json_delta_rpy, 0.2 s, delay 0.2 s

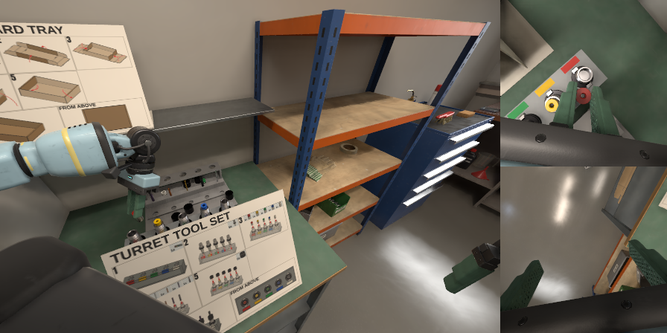R 319 -280 303, 0 1 -100, 17 99 1, 110. L 321 457 200, -47 6 -88, 14 99 0, 18. Base. Camera 117 30 603, 76 28 -58, 34 -94 0

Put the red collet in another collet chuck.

{"left": {"position": {"x": -7.9, "y": 1.6, "z": -1.4}, "grip": 0.00}}
